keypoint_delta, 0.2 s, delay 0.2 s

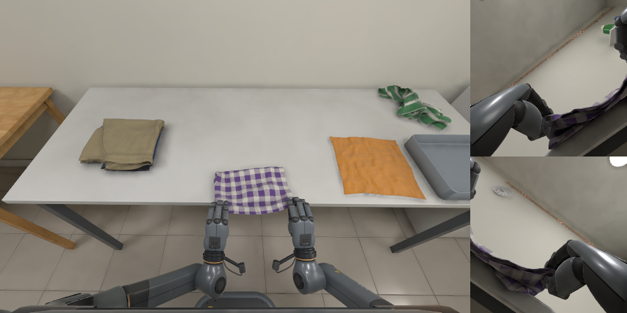R 185 628 298, -6 16 99, -2 -99 16, 0, tips 17 40 121, 24 56 124, 6 56 123, -13 52 121. L -38 628 290, 6 15 99, -2 99 -15, 0, tips 15 -37 124, 24 -50 125, 6 -50 125, -13 -48 121. Base. Head 0 52. Camera 1464, 0 78 62, 100 0 0

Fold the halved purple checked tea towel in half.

R503419539499541485499543492t501509497i499492497m500497499r500500500 L495417543500544484500546491t503480493i499512495m500507496r499499500 B500500500 E499500
